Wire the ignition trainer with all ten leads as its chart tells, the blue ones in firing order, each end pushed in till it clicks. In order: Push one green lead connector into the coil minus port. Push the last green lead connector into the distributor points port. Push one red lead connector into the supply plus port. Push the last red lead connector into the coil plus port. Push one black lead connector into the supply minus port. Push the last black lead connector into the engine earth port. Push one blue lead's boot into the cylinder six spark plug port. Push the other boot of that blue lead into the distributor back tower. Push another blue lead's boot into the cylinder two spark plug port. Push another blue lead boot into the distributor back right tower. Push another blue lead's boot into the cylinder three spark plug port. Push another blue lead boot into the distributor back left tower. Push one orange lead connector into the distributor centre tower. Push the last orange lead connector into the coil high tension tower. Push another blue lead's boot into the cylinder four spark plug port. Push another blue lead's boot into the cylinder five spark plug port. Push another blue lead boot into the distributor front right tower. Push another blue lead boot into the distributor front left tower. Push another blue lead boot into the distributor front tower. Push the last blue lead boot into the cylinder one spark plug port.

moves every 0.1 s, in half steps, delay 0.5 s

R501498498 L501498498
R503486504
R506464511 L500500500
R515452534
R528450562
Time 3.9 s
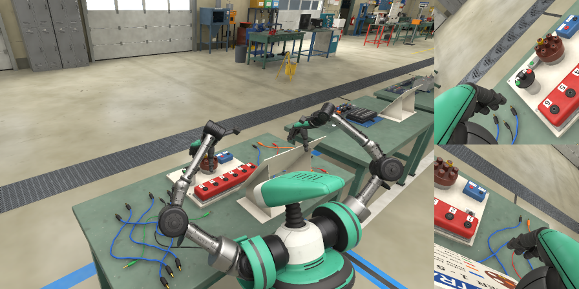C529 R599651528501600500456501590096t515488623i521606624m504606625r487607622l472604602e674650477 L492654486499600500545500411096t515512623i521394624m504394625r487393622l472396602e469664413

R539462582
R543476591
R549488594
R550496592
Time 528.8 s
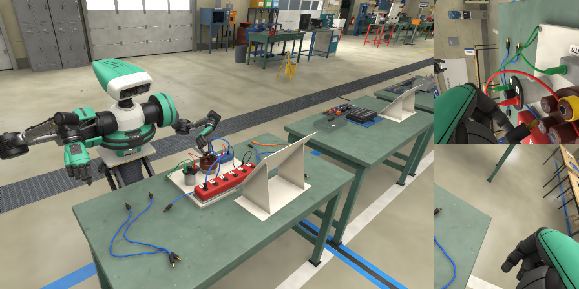C529 R388652446500600500551500414016t515525624i516568625m506544574r490540566l479539560e301641484 L491692570531564430591500541004t517467624i516441625m506455563r490457556l478458550e449699662

hold
hold
hold
hold
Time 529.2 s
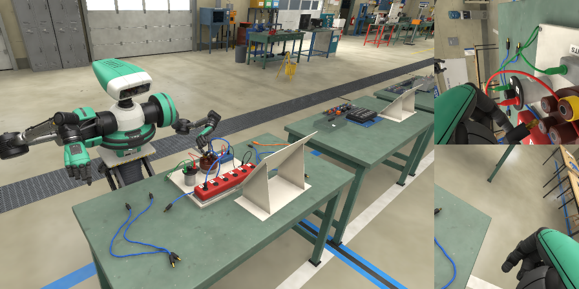C529 R388652446500600500551500414016t515525624i516568625m506544574r490540566l479539560e301641484 L491692570531564430591500541004t517467624i516441625m506455563r490457556l478458550e449699662

hold
hold
hold
hold
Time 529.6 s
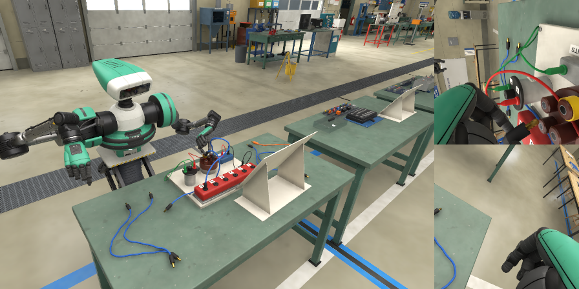C529 R388652446500600500551500414016t515525624i516568625m506544574r490540566l479539560e301641484 L491692570531564430591500541005t517467624i516441625m506455563r490457556l478458550e449699662

Lt499491497
hold
hold
hold
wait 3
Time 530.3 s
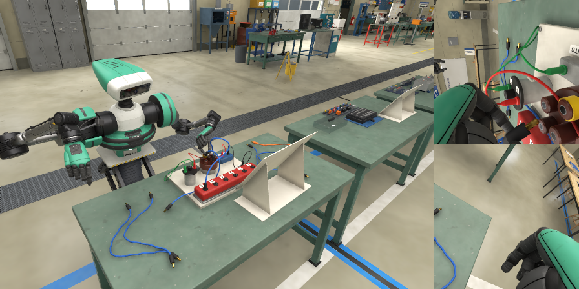C529 R388652446500600500551500414016t515525624i516568625m506544574r490540566l479539560e301641484 L491692570531564430591500541005t516467624i516441625m506455563r490457556l478458550e449699662

Lt502491498
hold
hold
hold
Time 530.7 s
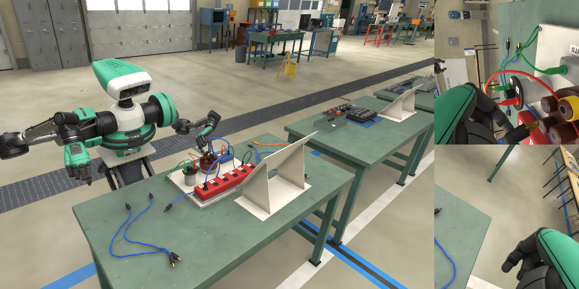C529 R388652446500600500551500414016t515525624i516568625m506544574r490540566l479539560e301641484 L491692570531564430591500541005t515467624i516441625m506455563r490457556l478458550e449699662

hold
hold
hold
hold
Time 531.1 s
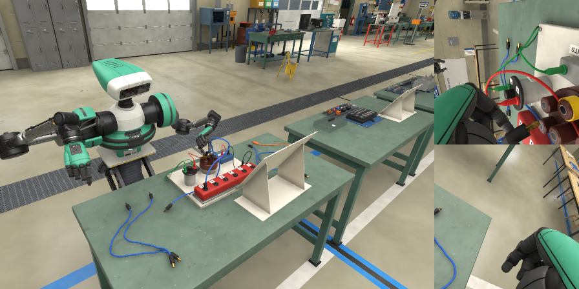C529 R388652446500600500551500414016t515525624i516568625m506544574r490540566l479539560e301641484 L491692570531564430591500541005t516467624i516441625m506455563r490457556l478458550e449699662

hold
hold
hold
hold
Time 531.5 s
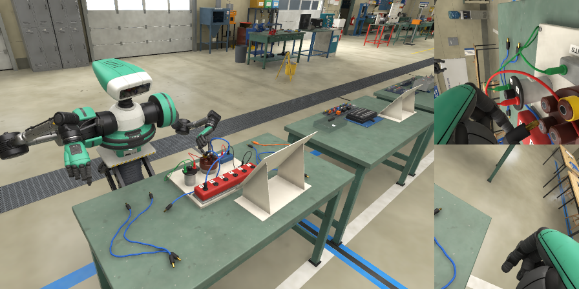C529 R388652446500600500551500414016t515525624i516568625m506544574r490540566l479539560e301641484 L491692570531564430591500541005t516467624i516441625m506455563r490457556l478458550e449699662

hold
hold
hold
hold
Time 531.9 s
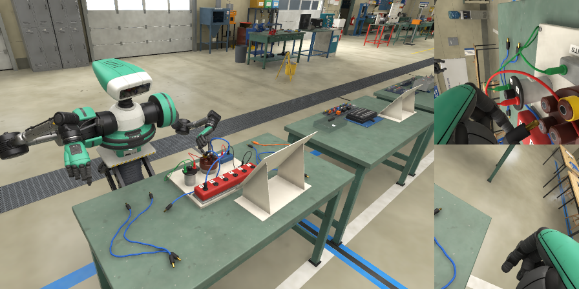C529 R388652446500600500551500414016t515525624i516568625m506544574r490540566l479539560e301641484 L491692570531564430591500541005t516467624i516441625m506455563r490457556l478458550e449699662

hold
hold
hold
hold
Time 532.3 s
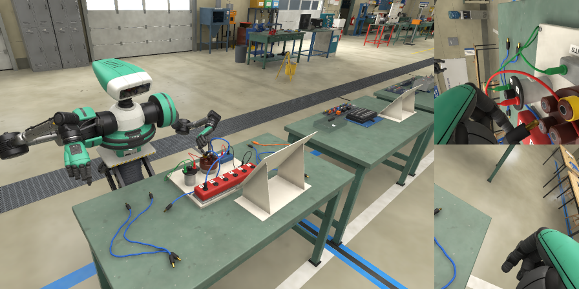C529 R388652446500600500551500414016t515525624i516568625m506544574r490540566l479539560e301641484 L491692570531564430591500541005t516467624i516441625m506455563r490457556l478458550e449699662

hold
hold
L499502497489500495500
L501504494478500490500
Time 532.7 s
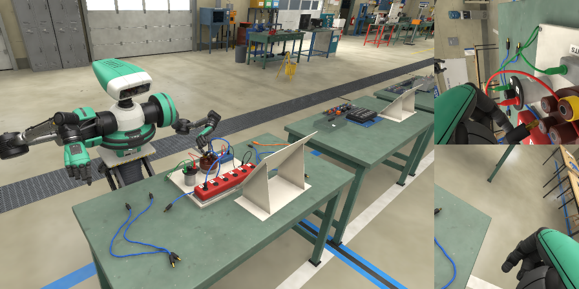C529 R388652446500600500551500414016t515525624i516568625m506544574r490540566l479539560e301641484 L491692570531564430591500541005t516467624i516441625m506455563r490457556l478458550e449699662

L502504492475500488500
L500504491475500488500
L500504491475500488500
L502504492476500489500
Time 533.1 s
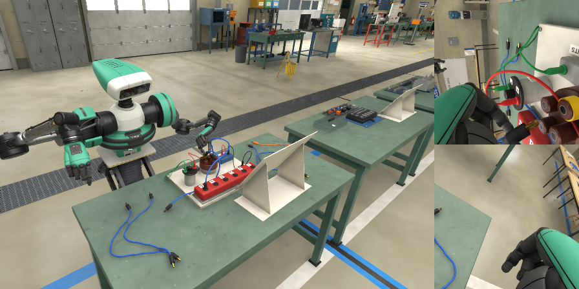C529 R388652446500600500551500414016t515525624i516568625m506544574r490540566l479539560e301641484 L491692570532564430591500541005t516467624i516441625m506455563r490457556l478458550e448700662

L502502496486500493500
hold
L500500500
hold
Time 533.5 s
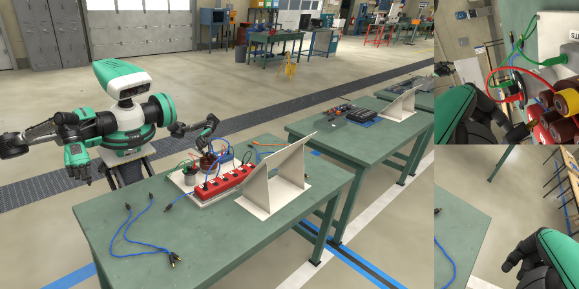C529 R388652446500600500551500414016t515525624i516568625m506544574r490540566l479539560e301641484 L492692567536546419591500541005t516467624i516441625m506455563r490457556l478458550e438706658

Lt500490497i501508498
hold
hold
hold
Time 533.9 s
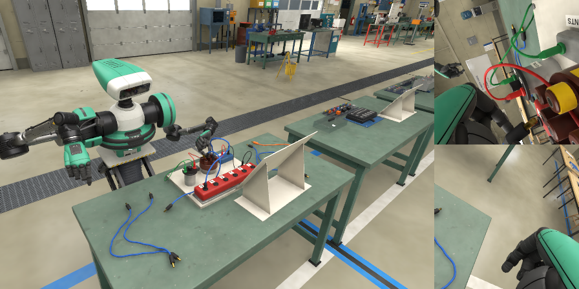C529 R388651446500600500551500414016t515525624i516568625m506544574r490540566l479539560e301641484 L492692566538537415591500541004t516467624i516441625m506455563r490457556l478458550e435707656

hold
hold
hold
L502502496501500498500
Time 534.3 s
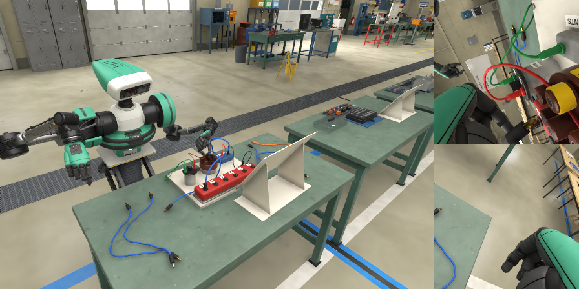C529 R388652446500600500551500414016t515525624i516568625m506544574r490540566l479539560e301641484 L492692566538538415591500541004t516467624i516441625m506455563r490457556l478458550e435707656

L502504492502500496500
L502506492
L503506495502500496500
L502506496
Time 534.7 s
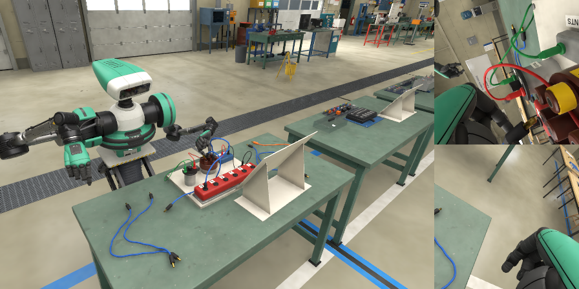C529 R388652446500600500551500414016t515525624i516568625m506544574r490540566l479539560e301641484 L492692566538538415591500541004t516467624i516441625m506455563r490457556l478458550e435707656

L501506498
L500508500
L500508500
L500506500
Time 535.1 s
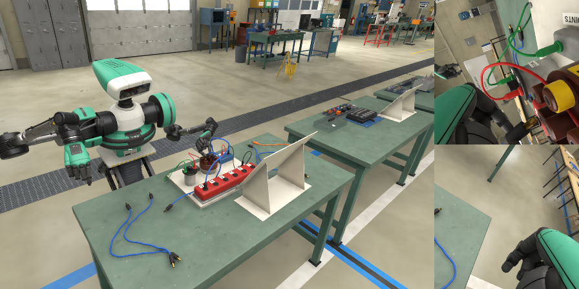C529 R388652446500600500551500414016t515525624i516568625m506544574r490540566l479539560e301641484 L492693565538538416591498541004t516467624i516441625m506455563r490457556l478458550e436707656

hold
hold
hold
hold
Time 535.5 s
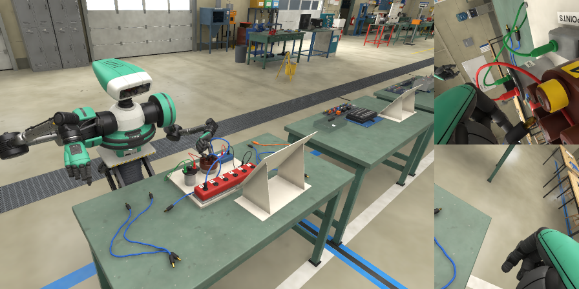C529 R388652446500600500551500414016t515525624i516568625m506544574r490540566l479539560e301641484 L492695565538538416591497540004t516467624i516441625m506455563r490457556l478458550e435707656

Lt499492497
Lt499493498i501507498l500500501
Lt500494498m500501501r500500501
L498498504i501506498
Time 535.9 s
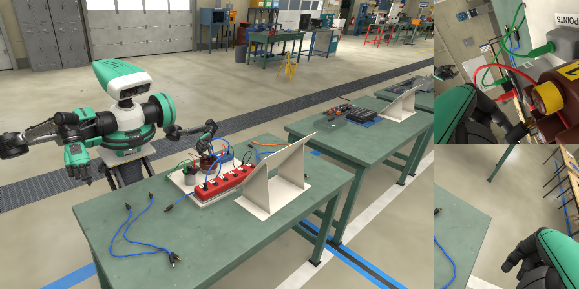C529 R388652446500600500551500414016t515525624i516568625m506544574r490540566l479539560e301641484 L492695565539538416591497541004t516467624i516440625m506455563r490457556l478458550e435707656

L497496507t500495499m500501502r500501502l501501502
L497498507i501505499m500500502
L497500507t500495499m500500502r500501502
L496500509i500505499m500500502l501500501
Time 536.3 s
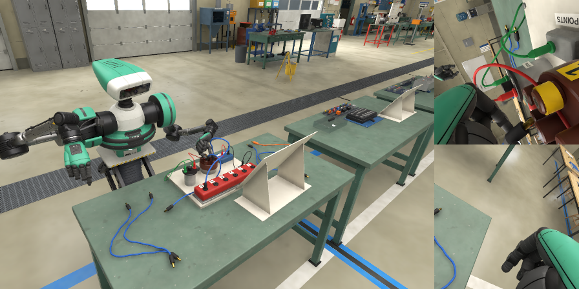C529 R388652446500600500551500414016t515525624i516568625m506544574r490540566l479539560e301641484 L492695565539538416591497541005t515467624i516440625m506455563r490457556l478458551e435707656

L496500509
L496500509
L496500509t502494499i501507498
L497500507t502493498m500500499r500500499
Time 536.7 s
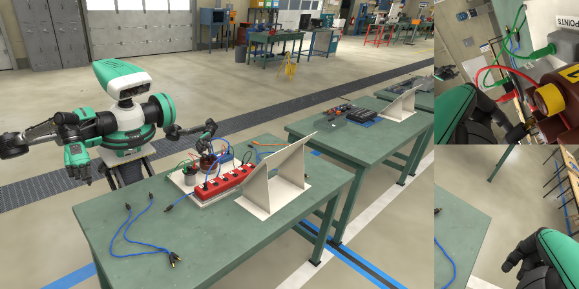C529 R388652446500600500551500414016t515525624i516568625m506544574r490540566l479539560e301641484 L492695566539538416591497541005t515467624i516440626m506456565r490458558l478459553e434707657

L497502507t503492497i502508497m500500498r500499498l500500499
L497504505t501494498i501506498
L499506502t500498499i500503499m500499500
L500506500t499501501m500500502r500501501l500500501
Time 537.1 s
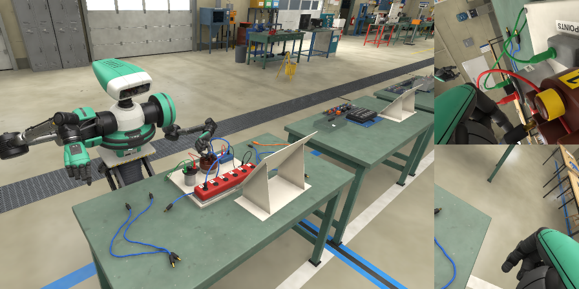C529 R388652446500600500551500414016t515525624i516568625m506544574r490540566l479539560e301641484 L491695567539538416591497541005t514467624i515440626m506456566r490458559l479459553e432707657

L500506500r500501502
L500504500
Lt501499500m500500501l501500501
hold
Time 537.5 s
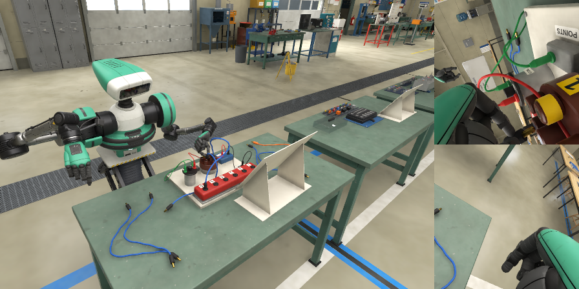C529 R388652446500600500551500414016t515525624i516568625m506544574r490540566l479539560e301641484 L490696569539538416591497541000t516461622i517447624m506456565r490458558l478459552e430707657

hold
hold
hold
L501500498
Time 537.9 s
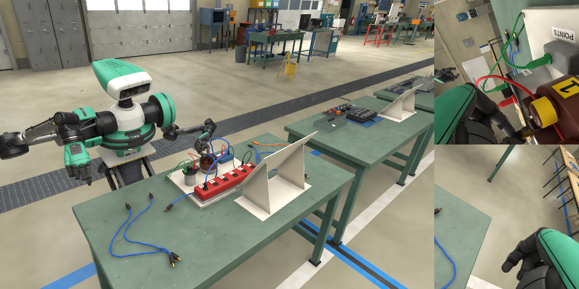C529 R388651446500600500551500414016t515525624i516568625m506544574r490540566l479539560e301641484 L490697569539538416591497541000t515463623i516446624m506456567r490458559l478459554e430707657

Lm500500501r500500501
hold
hold
L501496498513500506500t501498500i500502500
L502494496527500513500t501495499i501505499m500500498r500500498l500500499
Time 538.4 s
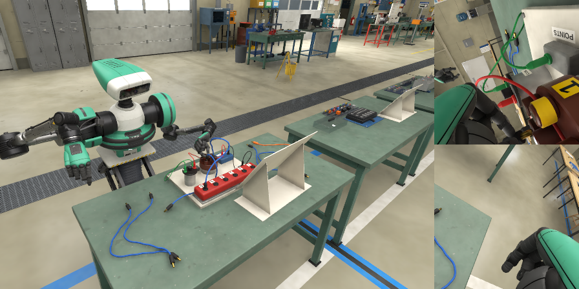C529 R388652446500600500551500414016t515525624i516568625m506544574r490540566l479539560e301641484 L490697569539538416591497541000t515462623i516446624m506456567r490458560l479459554e430707657

L503492495533500515500t501497499i501503499
L503492495531500514500t501496499i501503499
L502492496531500514500
L500494496531500514500
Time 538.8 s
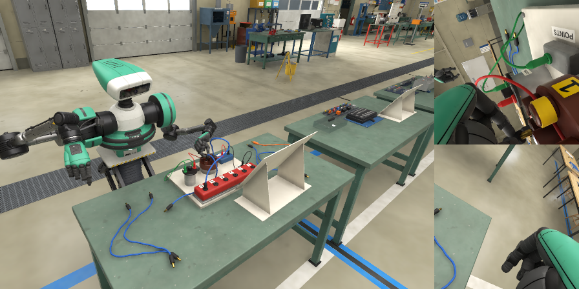C529 R388652446500600500551500414016t515525624i516568625m506544574r490540566l479539560e301641484 L490697569538539416591497541000t515462623i516446624m506456568r490458560l479459554e432706658

L501494494533500515500t500500502i499494502m500501508r500501507l500502506
L503492495533500515500t500499501
L503494495530500516500t500498501r500501506
L501494494529500514500i499500500e562460491
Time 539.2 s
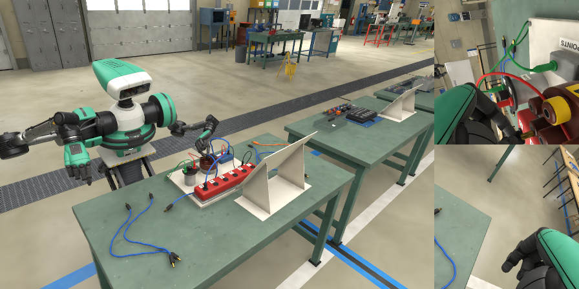C529 R388651446500600500551500414016t515525624i516568625m506544574r490540566l479539560e301641484 L491696568533561428592497540000t515460623i517448624m506456566r490459559l479459553e448699663

L500496496518500509500t500503501i499499500
Lt500510501i499495500
Lt500514500i499492500
Lt500512499i499493500
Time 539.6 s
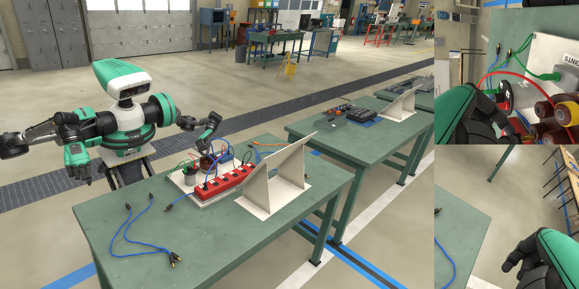C529 R388651446500600500551500414016t515525624i516568625m506544574r490540566l479539560e301641484 L491696568525580446592498539000t515459624i516443626m507457573r490460565l478461559e464690663

Lt500509499
Li500498500
Lt500501500
Lt500499500
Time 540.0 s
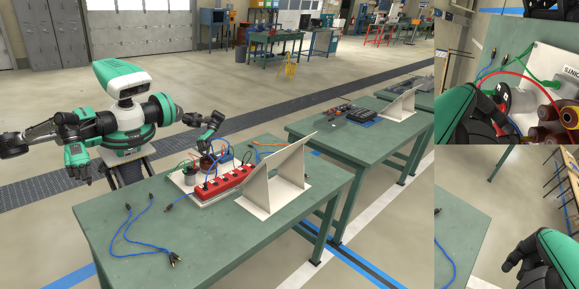C529 R388652446500600500551500414016t515525624i516568625m506544574r490540566l479539560e301641484 L491695568521587455592498539000t515464625i516440626m506457574r490460566l478461559e468686662

hold
hold
hold
L503500499
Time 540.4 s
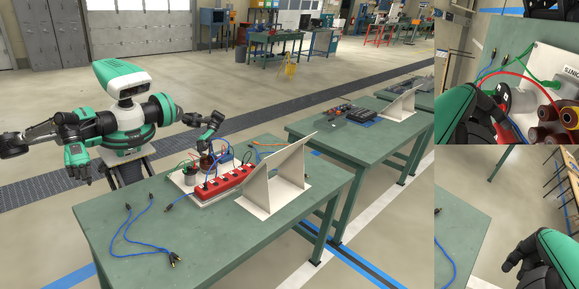C529 R388652446500600500551500414016t515525624i516568625m506544574r490540566l479539560e301641484 L491695568521587455592498539014t515474624i515435626m507457574r490460566l478461559e468687662

L504498495
L505498494
L505498494
L505498494
L506498492
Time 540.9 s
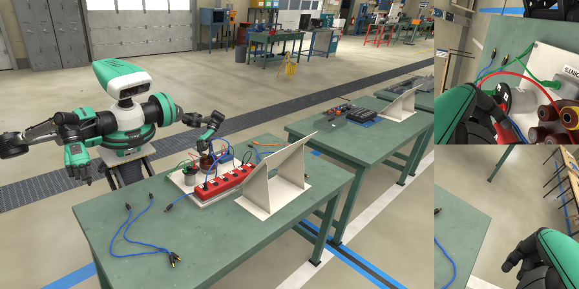C529 R388651446500600500551500414016t515525624i516568625m506544574r490540566l479539560e301641484 L491695568521587455592498539013t516473624i515434626m507457574r490460566l478461559e468687662

L506498492
L505496494
L503498495t499500501
L502498496t498500501
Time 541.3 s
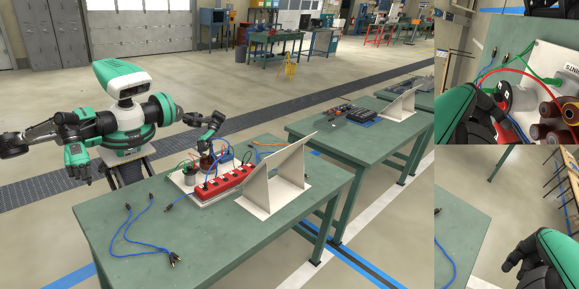C529 R388652446500600500551500414016t515525624i516568625m506544574r490540566l479539560e301641484 L492695567521587455592498539013t516473624i515434626m507457574r490460566l478461559e470685662

Lt497500500
Lt496499500
hold
hold
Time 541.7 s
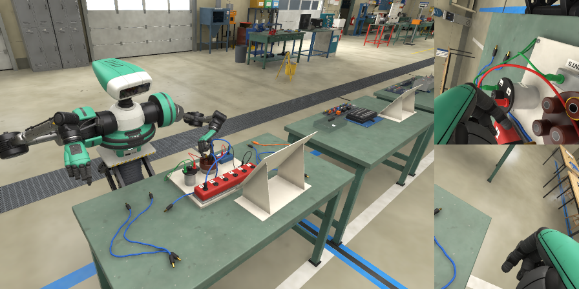C529 R388651446500600500551500414016t515525624i516568625m506544574r490540566l479539560e301641484 L493695566521587455592498540012t517473624i515434626m507457574r490460566l478461559e472684661

Lt496500499
L501500498t495500499
L503500495t495501499 B498500500
L507498490 B495500500
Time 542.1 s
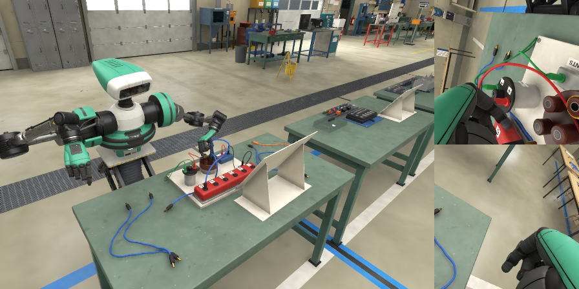C529 R388651446500600500551500414016t515525624i516568625m506544574r490540566l479539560e301641484 L493695565521587455592498540012t517472625i515434626m507457574r490460566l478461559e472684661

L510498487 B493500500
L511498485 B491500500
L514498480t495501500 B488500500
L517498477 B486500500
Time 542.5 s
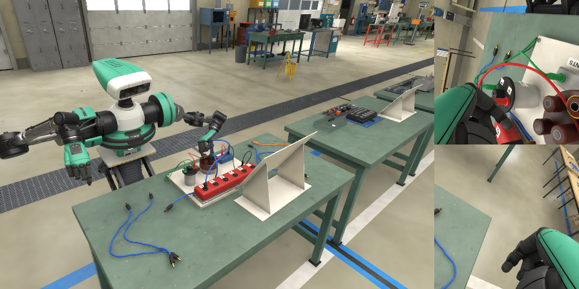C529 R388652446500600500551500414016t515525624i516568625m506544574r490540566l479539560e301641484 L493695565521587455592498540012t516472624i515434626m507457574r490460566l478461559e472684661

L518498475t495501500 B486500500
L519498474 B485500500
L519498474 B485500500
L518498475 B485500500
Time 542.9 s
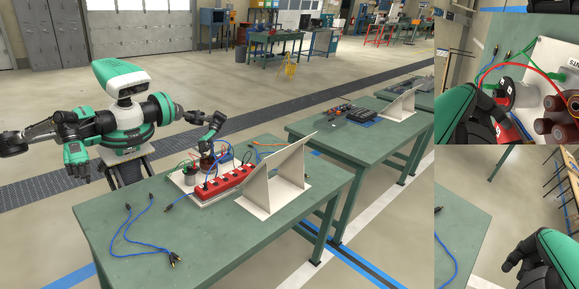C529 R386652449500600500551500414016t515525624i516568625m506544574r490540566l479539560e298641488 L493695565521587455592498540012t516472624i515434626m507457574r490460566l478461559e473681663

L517498477 B486500500
L516498481 B488500501
L515500483 B490500501
L511500485499502502500 B492500500
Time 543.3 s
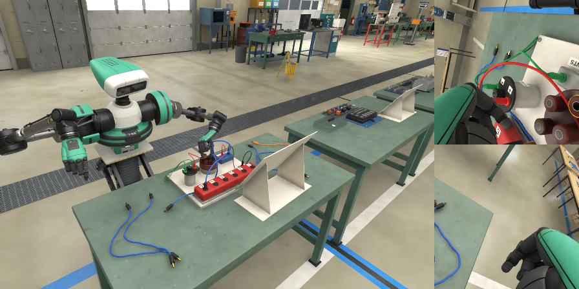C529 R382651454500600500551500414016t515525624i516568625m506544574r490540566l479539560e294641492 L493695565521587455592498540013t515473624i515434626m507457574r490460566l478461559e475676666

L507498490 B494500500
hold
hold
hold
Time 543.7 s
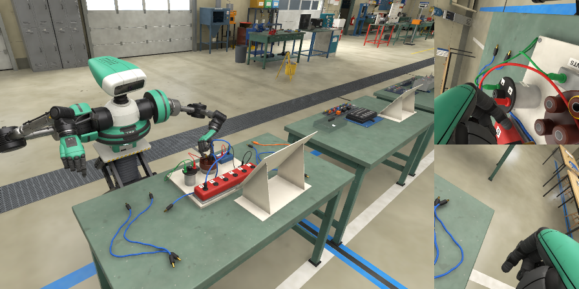C529 R379651459500600500551500414016t515525624i516568625m506544574r490540566l479539560e291641496 L493695565522587455592498540012t514473624i515434626m507457574r490460566l478461559e476670668

Lt498501500
L500500500
hold
Lt498501500
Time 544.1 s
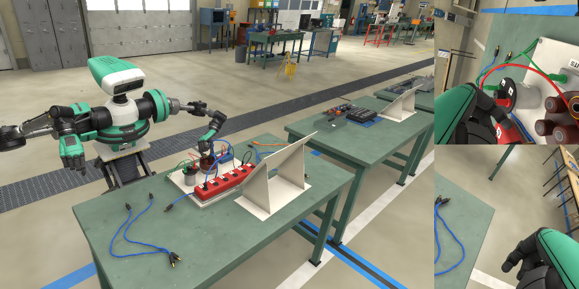C529 R378651460500600500551500414016t515525624i516568625m506544574r490540566l479539560e290641498 L493695565521587455592499540012t514473624i515434626m507457574r490460566l478461559e476668668

hold
Lt499501500
hold
hold
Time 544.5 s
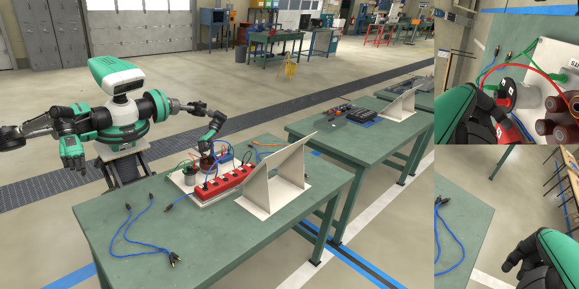C529 R378651460500600500551500414016t515525624i516568625m506544574r490540566l479539560e290641498 L493695565521587455592499540012t514473624i515434626m507457574r490460566l478461559e476668668

hold
L499500497503488495500t499502500i500499500
L499500493503476488500t499503500i500498500
L497500492502472486500t499504500
L499498493501472487500
L499498493501472487500
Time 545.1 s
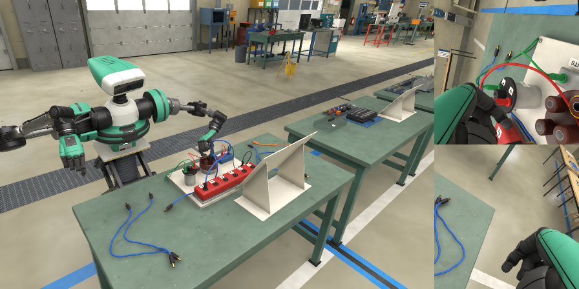C529 R378651460500600500551500414016t515525624i516568625m506544574r490540566l479539560e290641498 L493694565521587455592499540012t514473624i515434626m507457574r490460566l478461559e476668668

L500498491502472486500
L500498491504472486500
L500498491504472486500t499500500
L500500491502472486500
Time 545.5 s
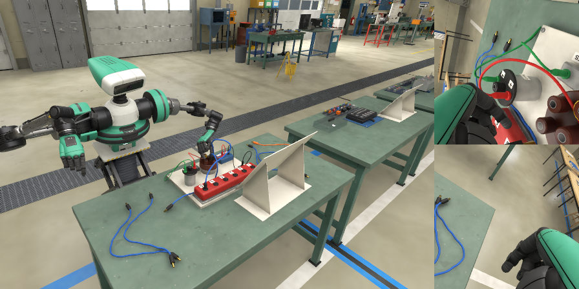C529 R378652459500600500551500414016t515525624i516568625m506544574r490540566l479539560e290641498 L493695564535585461584491554015t515475624i515433626m507457574r490460566l478461559e474670670

L500500491501472487500
L500500491501472487500t500498500
L500500491501474487500
L498498495502484492500t501498500
